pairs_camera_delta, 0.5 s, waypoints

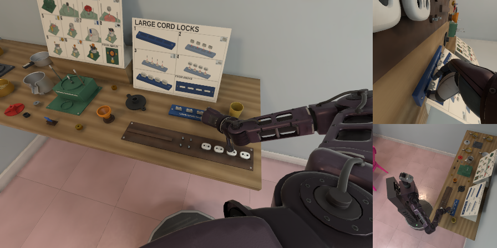R 102 -31 665, 19 -26 95, -96 -26 13, 17, tips 13 18 104, 12 60 106, 6 37 62, -8 34 55, -18 33 50. Base. Head -22 54. Camera 552, 0 -58 -81

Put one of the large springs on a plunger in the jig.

position x=-3 y=-2 z=-19 thumb thumb_x=+0 thumb_y=+0 thumb_z=+0 index index_x=+0 index_y=+0 index_z=+0 middle middle_x=+0 middle_y=+0 middle_z=+0 ring ring_x=+0 ring_y=+1 ring_z=-1 little little_x=+0 little_y=+0 little_z=+0 | base forward=+0 left=+0 turn_left=+0.0
